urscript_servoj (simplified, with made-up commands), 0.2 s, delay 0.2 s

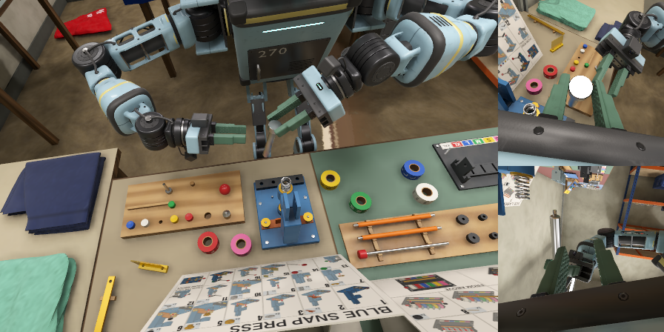R joints 108 73 -87 113 -10 43 71, 469 -185 240, 13 98 -12, -94 8 -34, 33. L joints 127 25 -85 100 -76 34 -1, 516 -104 312, 18 -87 -45, -97 -23 4, 29. Torso joints 397. Base. Camera 876 -165 734, -54 -2 -84, 11 99 -9
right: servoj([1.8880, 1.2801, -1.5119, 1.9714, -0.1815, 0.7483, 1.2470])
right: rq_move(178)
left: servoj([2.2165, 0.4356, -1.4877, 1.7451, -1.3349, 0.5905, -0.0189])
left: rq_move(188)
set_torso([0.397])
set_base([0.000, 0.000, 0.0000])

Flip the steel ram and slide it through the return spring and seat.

right: servoj([1.8250, 1.3203, -1.4144, 2.0417, -0.2744, 0.6095, 0.7877])
right: rq_move(69)
left: servoj([2.4200, 0.3393, -1.6170, 1.6292, -1.4519, 0.7681, 0.2956])
left: rq_move(208)
